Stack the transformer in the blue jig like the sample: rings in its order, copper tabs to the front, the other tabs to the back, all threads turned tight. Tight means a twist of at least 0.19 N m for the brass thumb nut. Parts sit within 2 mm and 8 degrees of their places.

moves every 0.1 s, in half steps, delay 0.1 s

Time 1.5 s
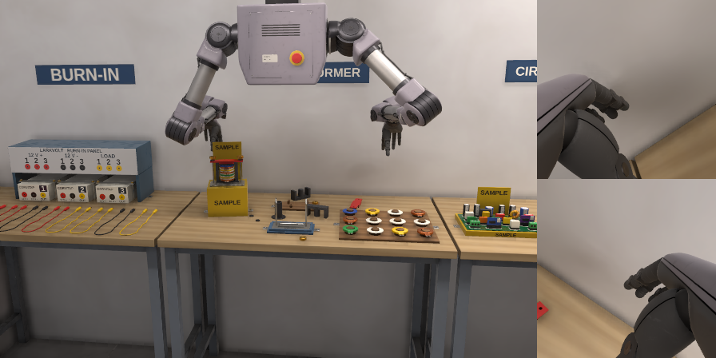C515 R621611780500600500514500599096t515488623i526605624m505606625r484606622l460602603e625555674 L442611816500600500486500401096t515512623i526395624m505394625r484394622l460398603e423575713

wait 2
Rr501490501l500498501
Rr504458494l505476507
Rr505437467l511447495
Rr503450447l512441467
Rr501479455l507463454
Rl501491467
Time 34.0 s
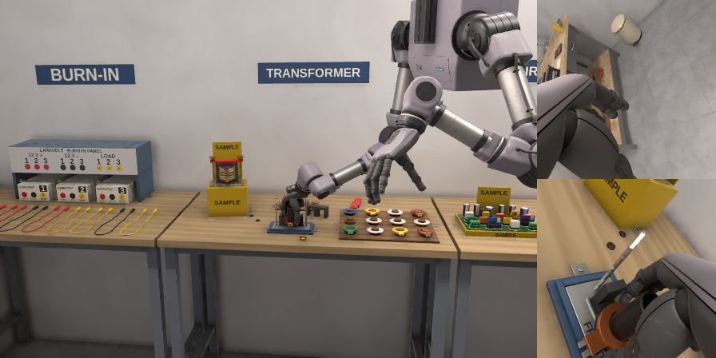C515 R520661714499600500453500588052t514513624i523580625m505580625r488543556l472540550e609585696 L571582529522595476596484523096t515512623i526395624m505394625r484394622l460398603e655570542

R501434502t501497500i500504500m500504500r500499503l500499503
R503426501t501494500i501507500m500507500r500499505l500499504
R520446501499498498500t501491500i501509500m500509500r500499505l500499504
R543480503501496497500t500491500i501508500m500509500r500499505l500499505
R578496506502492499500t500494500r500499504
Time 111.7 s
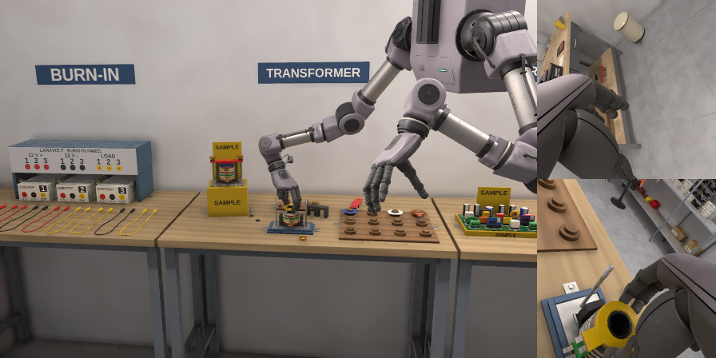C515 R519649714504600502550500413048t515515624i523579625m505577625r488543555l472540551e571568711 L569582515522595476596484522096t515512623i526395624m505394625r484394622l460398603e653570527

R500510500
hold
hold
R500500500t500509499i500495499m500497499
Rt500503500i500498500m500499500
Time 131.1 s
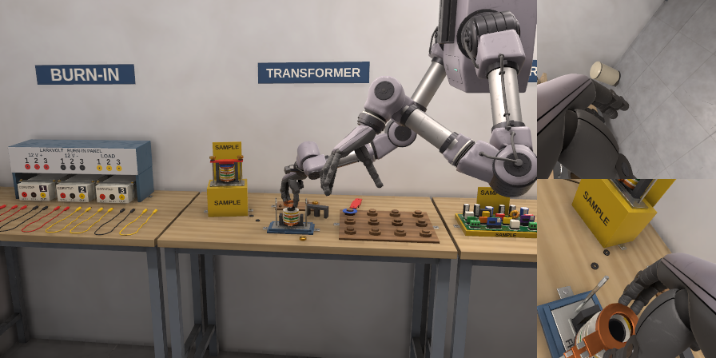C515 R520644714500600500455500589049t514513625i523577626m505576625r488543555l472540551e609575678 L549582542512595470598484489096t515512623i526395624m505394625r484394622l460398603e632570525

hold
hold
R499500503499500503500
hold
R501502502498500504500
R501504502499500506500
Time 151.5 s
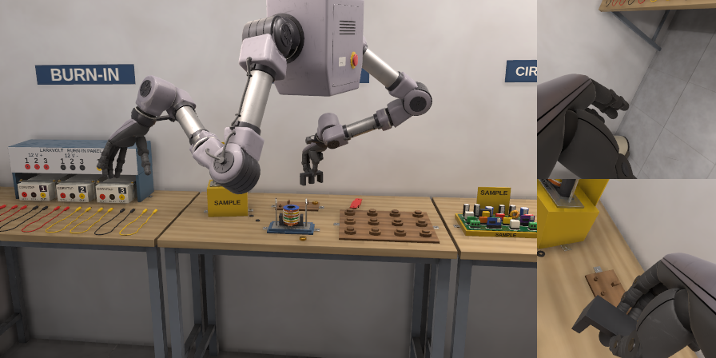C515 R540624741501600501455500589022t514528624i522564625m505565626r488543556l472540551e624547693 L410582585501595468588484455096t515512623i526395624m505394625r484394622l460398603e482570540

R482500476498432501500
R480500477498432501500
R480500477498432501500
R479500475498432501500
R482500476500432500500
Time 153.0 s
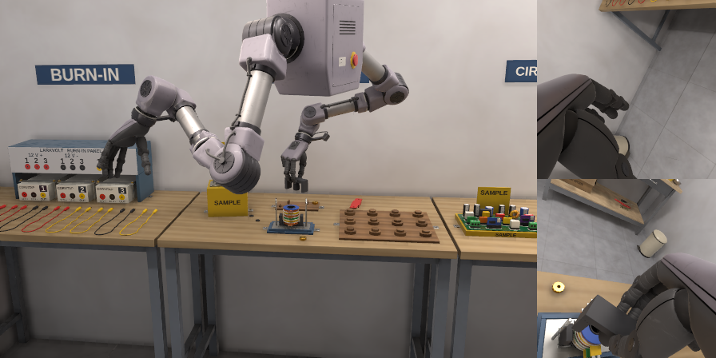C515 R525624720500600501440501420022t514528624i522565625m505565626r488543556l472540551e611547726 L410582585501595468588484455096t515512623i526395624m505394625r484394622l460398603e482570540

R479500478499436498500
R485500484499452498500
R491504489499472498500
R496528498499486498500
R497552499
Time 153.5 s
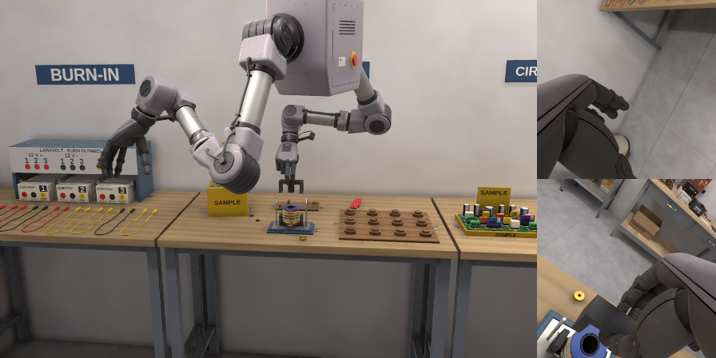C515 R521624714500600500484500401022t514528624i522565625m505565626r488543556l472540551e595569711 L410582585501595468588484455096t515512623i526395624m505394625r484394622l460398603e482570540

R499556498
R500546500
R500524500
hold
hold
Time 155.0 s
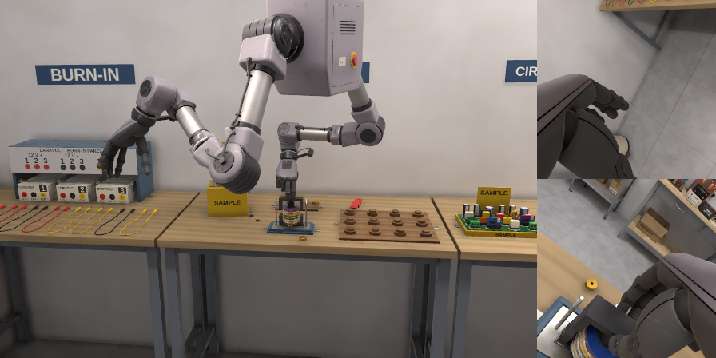C515 R520640714499600499488499401022t514528624i522565625m505565626r488543556l472540551e588576701 L410582585501595468588484455096t515512623i526395624m505394625r484394622l460398603e482570540

R500508500
R500510500
R501510502
R498508501t505532487m500482491
R500508500
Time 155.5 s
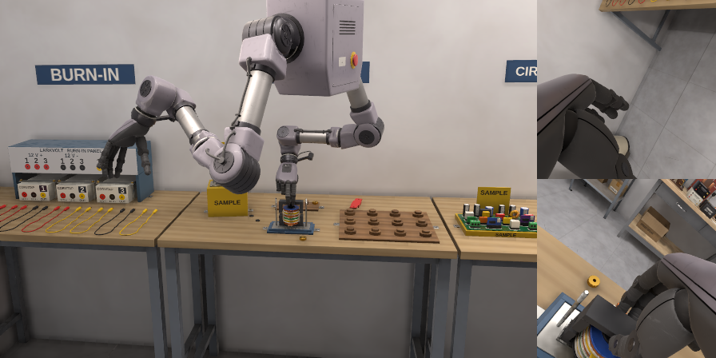C515 R520643714499600499488499401022t514528624i522565625m505565626r488543556l472540551e587577700 L410582585501595468588484455096t515512623i526395624m505394625r484394622l460398603e482570540

R500508500
R498508501
R498506501
hold
hold
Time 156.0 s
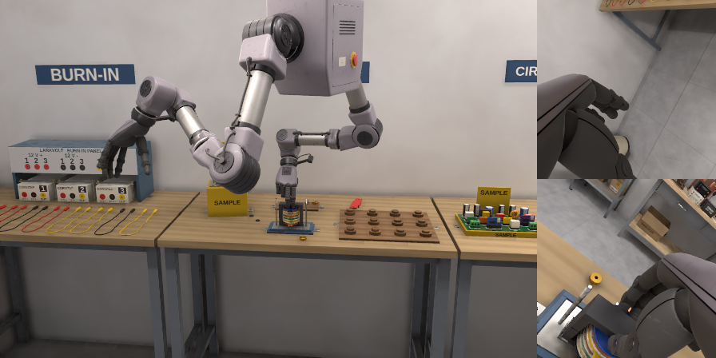C515 R520646714499600499488499401022t515528624i522565625m505564625r488543556l472540551e585578698 L410582585501595468588484455096t515512623i526395624m505394625r484394622l460398603e482570540

R501500502t503525492i499486496m500487495
Rt501509498i500495499m500495498
R498500501500498500500t500499500i500501500m500501500
hold
R498500501500498500500
R501496502t500499500i500501500m500500499
R500478500t500497500i500502500m500502500
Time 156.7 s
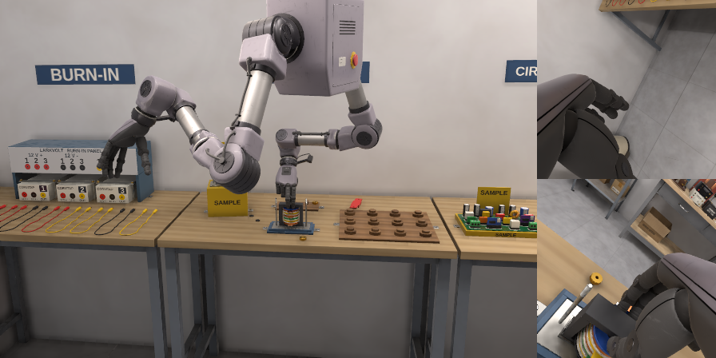C515 R520646714499600499489499401026t515525624i522567626m505566626r488543556l472540551e585578698 L410582585501595468588484455096t515512623i526395624m505394625r484394622l460398603e482570540

R501462502500502500500t500494500i501506500m500507500r500499503l500499502
R504462509500512500500t500492500i501509500m500510500r500498506l501498505
R509476521500528500500t500491500i501510500m500510500r500497506l501498506
R516488540500552500500t500493500i501508500m500508500r500499506l500499505
R522496555500576500500m500504500r500500504l500500503
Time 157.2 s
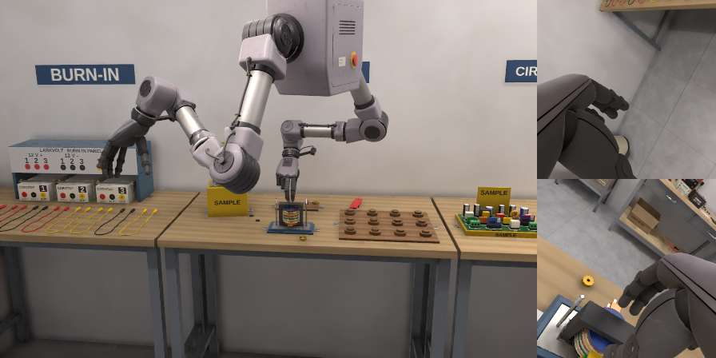C515 R521638717499600500479500402044t515517624i523576626m505576626r489540561l473538556e592573705 L410582585501595468588484455096t515512623i526395624m505394625r484394622l460398603e482570540

R529500567498594501500r500500503l500500502
R534502571499606503500
R537500571501606502500r500500501l500500501
R536500565501600502500
R533502555501590502500
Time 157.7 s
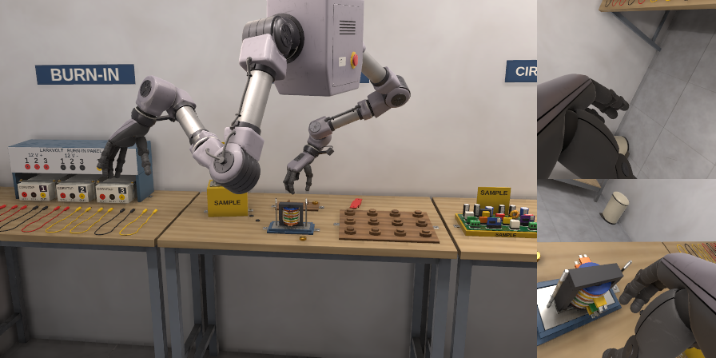C515 R530638736500600500408500461052t515513624i524581626m505580626r489540566l473538559e613546724 L410582585501595468588484455096t515512623i526395624m505394625r484394622l460398603e482570540

R534502547503580501500
R531500544503574501500
R528500539503570501500
R529502536503568501500
R530504535501568502500
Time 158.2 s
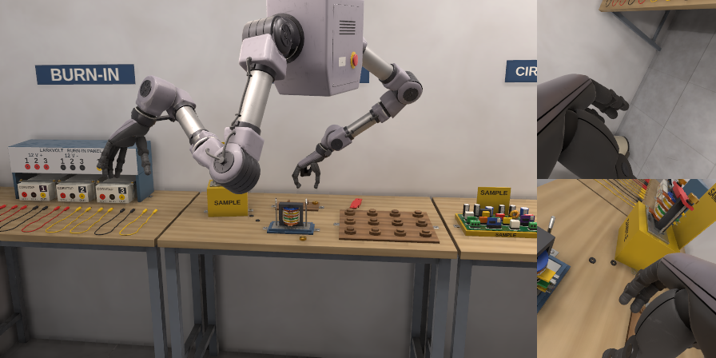C515 R538638748500600500405500532052t515513624i524581626m505580626r489540566l473538559e621542716 L410582585501595468588484455096t515512623i526395624m505394625r484394622l460398603e482570540

R534502537501572502500
R539502541502580499500
R544502545502592499500
R549502549502600499500
R555500550502606499500
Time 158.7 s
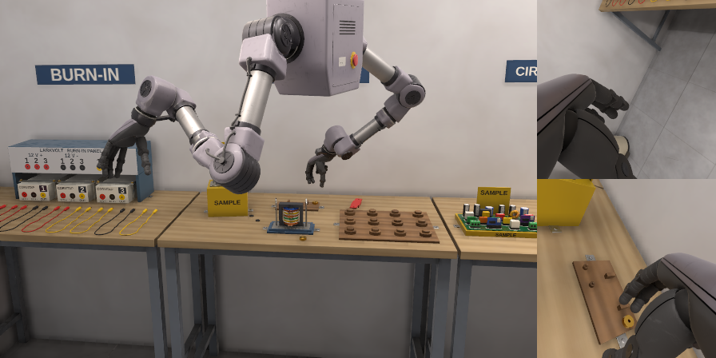C515 R548638760500600500454500589052t515513624i524581626m505580626r489540566l473538559e622545709 L410582585501595468588484455096t515512623i526395624m505394625r484394622l460398603e482570540

R558500548500608500500
R561500546500610500500
R565500544501610497500
R565502541499608498500
R567506540499610498500
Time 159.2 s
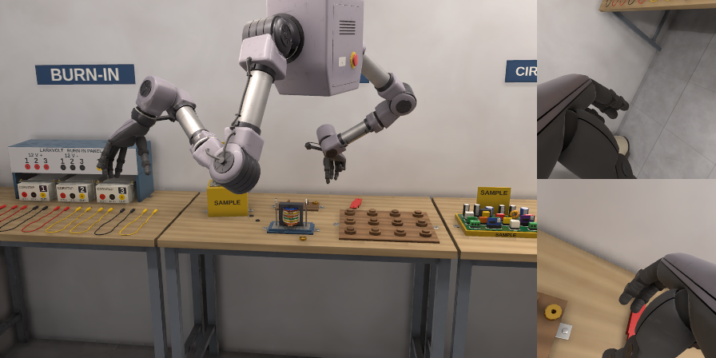C515 R565638772499600500551500586052t515513624i524581626m505580626r489540566l473538559e616552712 L410582585501595468588484455096t515512623i526395624m505394625r484394622l460398603e482570540

R570514538498610497500
R572540534498608497500
R571566532499606498500
R561582524499592498500
R553584518499576498500
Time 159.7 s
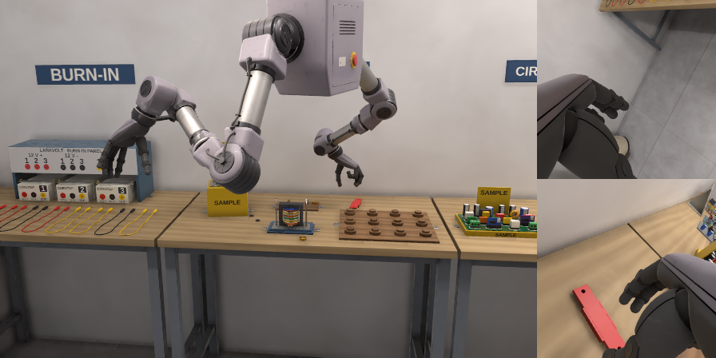C515 R584649783500600501600500503052t515513624i524581626m505580626r489540566l473538559e603557724 L410582585501595468588484455096t515512623i526395624m505394625r484394622l460398603e482570540

R537572509498554501500
R523556506500536500500
R511534502500518500500
R502514499500506500500
R501504497
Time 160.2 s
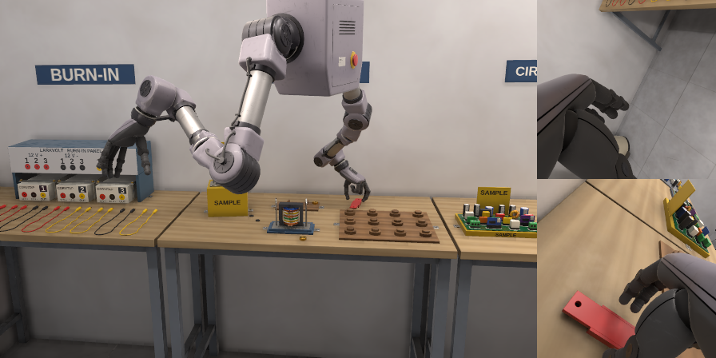C515 R591663785500600500594500466052t515513624i524581626m505580626r489540566l473538559e581567728 L410582585501595468588484455096t515512623i526395624m505394625r484394622l460398603e482570540

hold
hold
hold
R500514500500502500500t500503500i500498500m500497500
R501528497t500506500i499494500m500494500
R498524497t500509500i499491500m500491500
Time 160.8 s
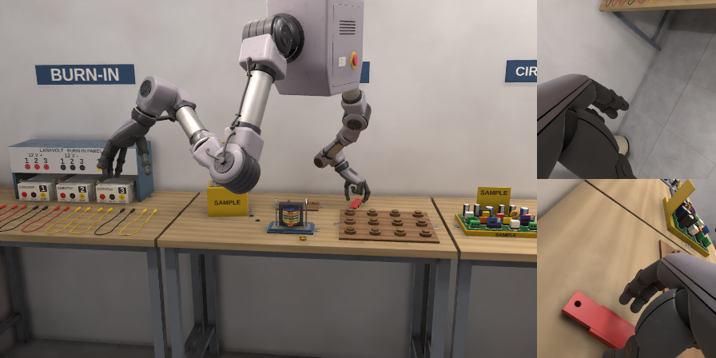C515 R592665785500600500594500465051t515514624i524580626m505580626r489540566l473538559e579568728 L410582585501595468588484455096t515512623i526395624m505394625r484394622l460398603e482570540

R501510497t500511500i499490500m500490500
R503502501t500511500i499492500m500489500
Rt500508500i499493500m500494500
R497502499t500504499i500495499m500497499
Rt501517495i499491497m500491496r500500498l500500498
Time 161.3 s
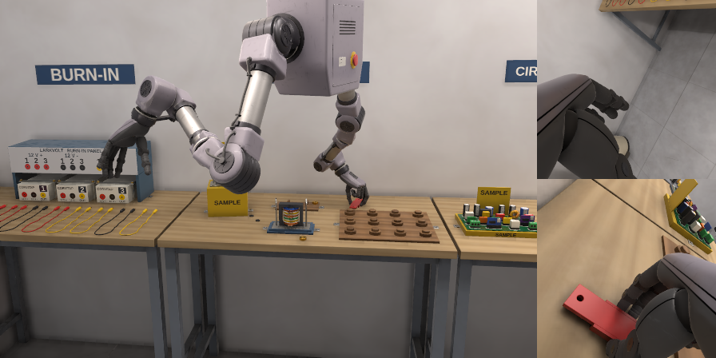C515 R592668785500600500594500465031t515523625i522569626m505569626r489540566l473538559e575570728 L410582585501595468588484455096t515512623i526395624m505394625r484394622l460398603e482570540

Rt503528490i499485495m500486493r500500497
Rt503532489i499484495m500485494r500500497l500500497
Rt503532489i499483495m500484494r500500497
R500498500r500500497l500500498
R500478500r500500497l500500498
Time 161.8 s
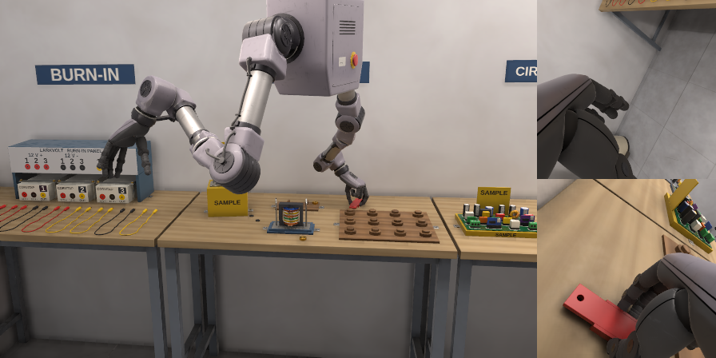C515 R592668785500600500594500465029t515524624i522568625m505568625r489540562l473538556e575570728 L410582585501595468588484455096t515512623i526395624m505394625r484394622l460398603e482570540

R498454501500498500500
R493430500500486500500r500501497l500501498
R482416495500474500500
R468406488498456501500r500501498l500501498
R453402483498432501500
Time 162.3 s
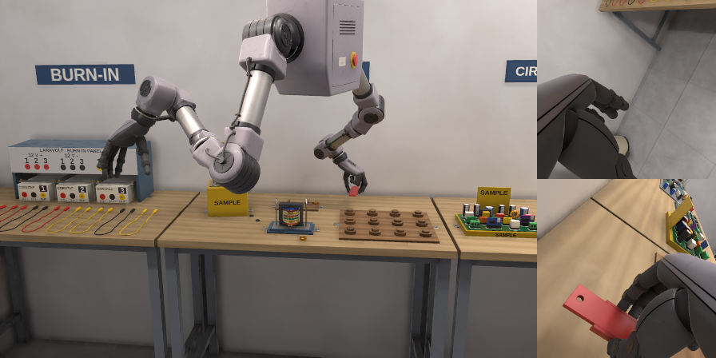C515 R589654784500600501597500474029t515524624i522568625m505568625r488541558l473539554e593562727 L410582585501595468588484455096t515512623i526395624m505394625r484394622l460398603e482570540

R441412476497416499500r500501499l500501498
R434434469497408499500
R433462467498406501500
R435484466499404503500
R436496465501402502500
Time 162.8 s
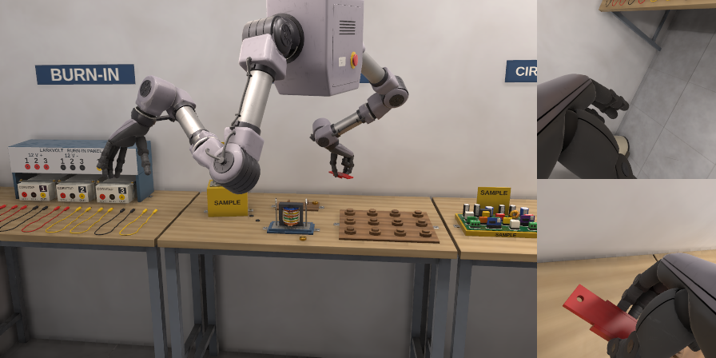C515 R572634776500600500583500556029t515524624i522568625m505568625r488542557l472540551e612547725 L410582585501595468588484455096t515512623i526395624m505394625r484394622l460398603e482570540

R440500463500400500500
R441500462500402500500
R444498462501404502500
R444500458501402502500
R447500456501400502500
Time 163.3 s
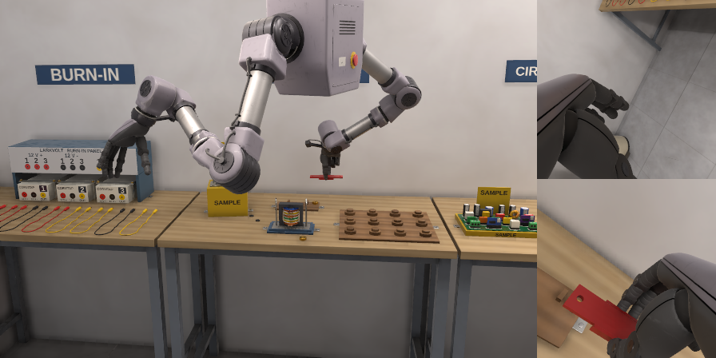C515 R558633767501600500515500599029t515524624i522568625m505568625r488542557l472540551e619546712 L410582585501595468588484455096t515512623i526395624m505394625r484394622l460398603e482570540

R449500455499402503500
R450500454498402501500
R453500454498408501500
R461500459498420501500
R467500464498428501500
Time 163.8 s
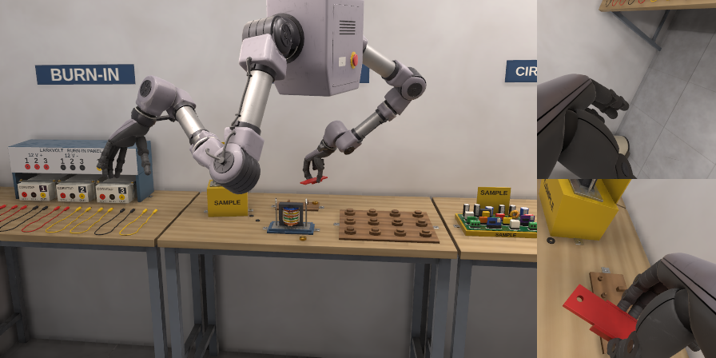C515 R543633754501600500427500568029t515524624i522568625m505568625r488542557l472540551e623539715 L410582585501595468588484455096t515512623i526395624m505394625r484394622l460398603e482570540

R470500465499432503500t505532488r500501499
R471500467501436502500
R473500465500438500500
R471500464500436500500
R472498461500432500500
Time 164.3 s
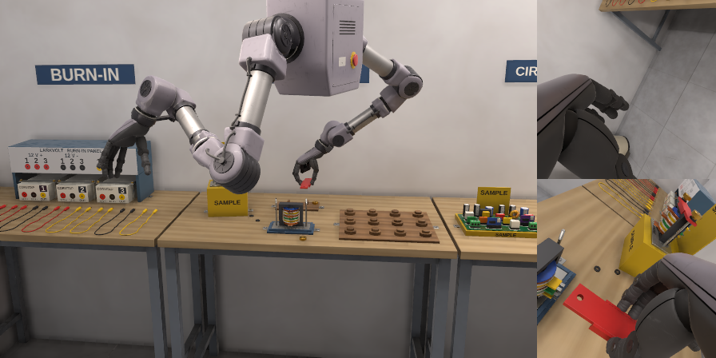C515 R536634745500600501402500519029t516524624i522568626m505568625r488543556l472540551e621538719 L410582585501595468588484455096t515512623i526395624m505394625r484394622l460398603e482570540

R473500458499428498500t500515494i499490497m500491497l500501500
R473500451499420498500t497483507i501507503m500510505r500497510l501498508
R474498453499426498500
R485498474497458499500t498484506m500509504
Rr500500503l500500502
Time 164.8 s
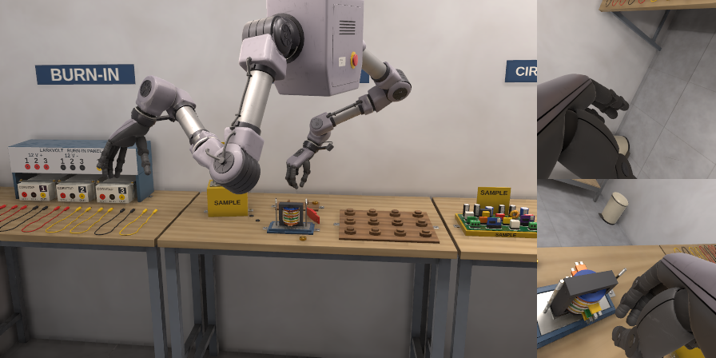C515 R528633732499600501414500450013t515534623i522562625m505562625r489540565l473538558e614541728 L410582585501595467588484455096t515512623i526395624m505394625r484394622l460398603e482570540

Rt500498501
hold
R500500500500500500500
R500498500t500497500i500503500m500503500
R500494500t500493500i501507500m500507500
R504508502500502500500t500490500i501509500m500510500
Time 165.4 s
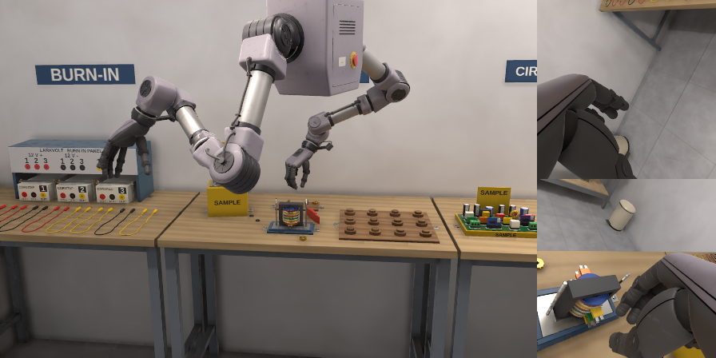C515 R528633732499600500415500447019t515530624i522564625m505564625r489540566l473538559e613542728 L410582585501595468588484455096t515512623i526395624m505394625r484394622l460398603e482570540

R512534507500504500500t500489500i501511500m500511500
R529554515500512500500t500489500i501510500m500510500
R549558528500520500500m500507500
R566562538500524500500
R566562538502526499500
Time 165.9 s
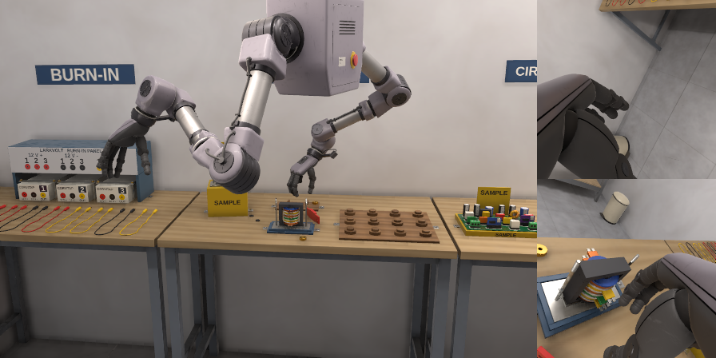C515 R534643736499600500411499455049t515515625i523579625m505579625r489540566l473538559e614545724 L410582585501595468588484455096t515512623i526395624m505394625r484394622l460398603e482570540

R550562529501522497500
R530560516499512498500
R513554508
R504546502
R500530500
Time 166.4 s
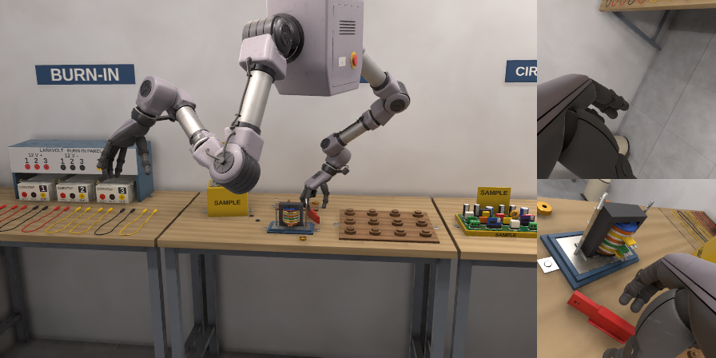C515 R545659742500600499405500470052t515513625i523580625m505580625r489540566l473538559e612552719 L410582585501595468588484455096t515512623i526395624m505394625r484394622l460398603e482570540

R500512500
hold
R500500500
hold
R504500502
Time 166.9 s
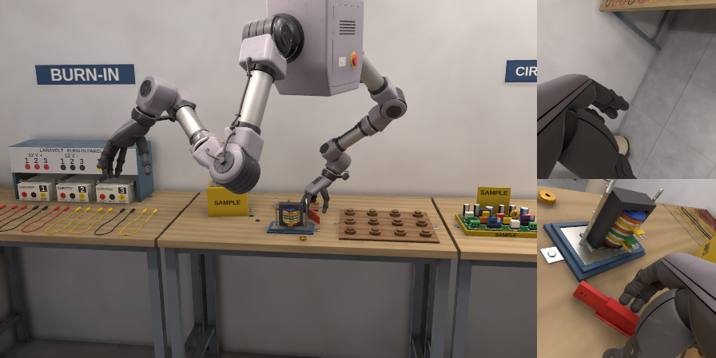C515 R545663742500600500405500469052t515513625i523580625m505580625r489540566l473538559e609556717 L410582585501595468588484455096t515512623i526395624m505394625r484394622l460398603e482570540

R511498505503500501500
R516496506
R515496505
R512494504
R514494503
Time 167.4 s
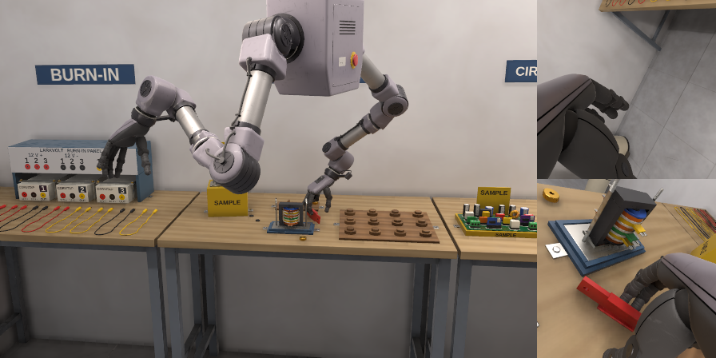C515 R548663743500600501405500470052t515513625i523580625m505580625r489540566l473538559e611553718 L410582585501595468588484455096t515512623i526395624m505394625r484394622l460398603e482570540

R515496505
R515500505
R507500503
R494500499
R482504495
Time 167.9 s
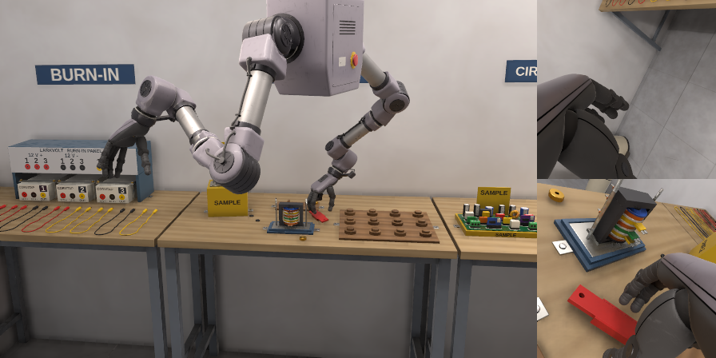C515 R551662744500600501405500469052t515513625i523580625m505580625r489540566l473538559e612551720 L410582585501595468588484455096t515512623i526395624m505394625r484394622l460398603e482570540

R478510493
R485510495
R493504497
hold
hold
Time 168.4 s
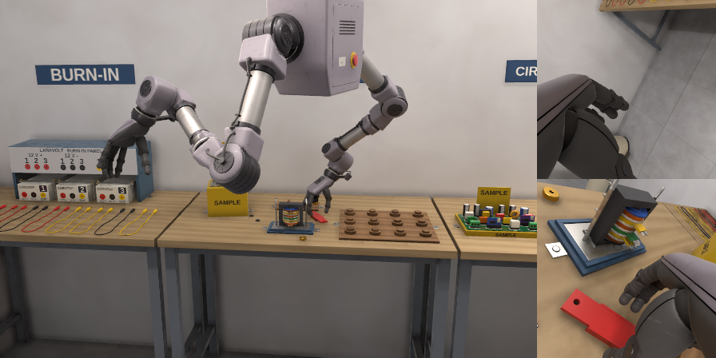C515 R548663743500600501405500469052t515513625i523580625m505580625r489540566l473538559e610554717 L410582585501595468588484455096t515512623i526395624m505394625r484394622l460398603e482570540

hold
hold
R497516499t500503500i500498500m500498500
R494528499497500499500t500507500i499494500m500494500
R493522497t500510500i499491500m500491500
R497510499t500511500i499490500m500490500
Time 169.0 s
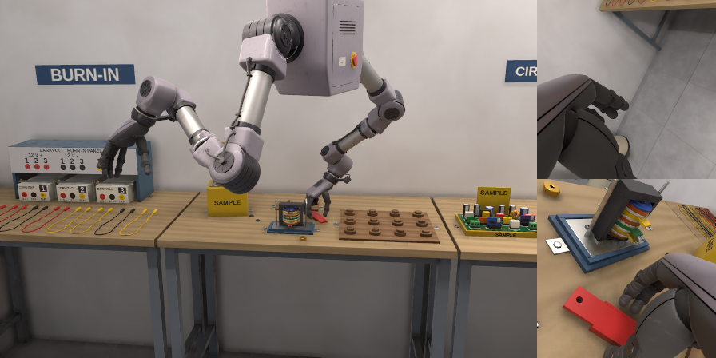C515 R547667743500600500405500469047t515516625i523578625m505578625r489540566l473538559e608557716 L410582585501595468588484455096t515512623i526395624m505394625r484394622l460398603e482570540

Rt500511500i499490500m500490500
Rt500501500i500498500m500495500
R500502500t501506498i500497499m500498499r500500499
Rt502519494i499492497m500493496r500500497l500500498
Rt503530490i499486496m500488495
